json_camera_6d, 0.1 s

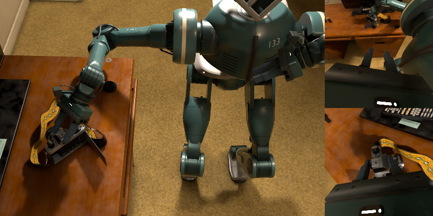R -320 83 1306, -49 85 18, -70 -51 51, 50. L 276 -96 1200, -85 33 40, 15 -59 79, 33. Camera 1923, 1 -62 -78
{"right": {"position": [-0.320, 0.083, 1.306], "rotation": [-0.523, -0.127, -0.843, -0.696, -0.507, 0.508], "gripper": 0.050}, "left": {"position": [0.276, -0.096, 1.200], "rotation": [-0.502, -0.735, -0.455, 0.147, -0.591, 0.793], "gripper": 0.033}}

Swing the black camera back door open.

{"right": {"position": [-0.320, 0.081, 1.304], "rotation": [-0.523, -0.126, -0.843, -0.696, -0.507, 0.508], "gripper": 0.040}, "left": {"position": [0.276, -0.097, 1.200], "rotation": [-0.502, -0.735, -0.455, 0.146, -0.591, 0.793], "gripper": 0.033}}
